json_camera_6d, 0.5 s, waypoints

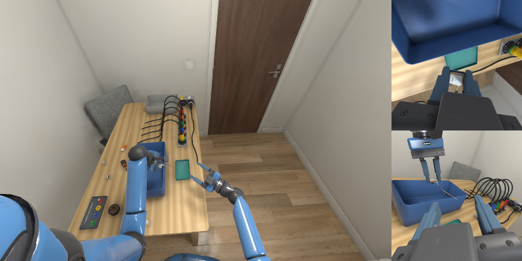R 0 204 771, -81 -40 43, 51 -85 16, 62. L -202 191 829, 17 42 89, 20 -90 38, 27. Base. Camera 943, 0 -70 -71
{"right": {"position": [0.000, 0.204, 0.771], "rotation": [-0.303, -0.345, -0.888, 0.506, -0.848, 0.157], "gripper": 0.062}, "left": {"position": [-0.202, 0.191, 0.829], "rotation": [-0.964, -0.116, 0.241, 0.204, -0.901, 0.383], "gripper": 0.027}, "base": [0.000, 0.000, 0.000]}

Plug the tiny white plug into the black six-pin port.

{"right": {"position": [-0.040, 0.182, 0.800], "rotation": [-0.312, -0.345, -0.885, 0.502, -0.851, 0.154], "gripper": 0.062}, "left": {"position": [-0.087, 0.168, 0.829], "rotation": [-0.809, -0.396, 0.435, 0.502, -0.850, 0.159], "gripper": 0.000}, "base": [0.000, 0.000, -0.001]}
